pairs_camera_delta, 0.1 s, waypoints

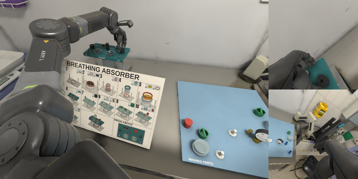R 537 86 8, 0 70 71, 66 -53 53, 96, tips 15 -12 123, 21 106 124, 4 106 125, -13 107 122, -28 104 102. L -79 -268 802, 0 71 70, -28 67 -69, 62, tips 15 -1 124, 24 -77 126, 6 -77 125, -10 -40 66, -22 -39 60. Base. Head 41 45. Camera 551, 0 -71 -71

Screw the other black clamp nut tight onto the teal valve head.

R: position x=+0 y=+0 z=+1 rotation rx=-0.1 ry=-0.1 rz=+0.1 thumb thumb_x=+0 thumb_y=+0 thumb_z=+0 | L: position x=+8 y=-6 z=+5 rotation rx=+1.9 ry=-0.4 rz=-0.6 grip=-12 thumb thumb_x=-3 thumb_y=-14 thumb_z=+0 index index_x=+0 index_y=+0 index_z=+0 middle middle_x=+0 middle_y=+1 middle_z=+0 ring ring_x=+0 ring_y=+0 ring_z=+0 little little_x=+1 little_y=+0 little_z=-1 | base forward=+0 left=+0 turn_left=+0.0
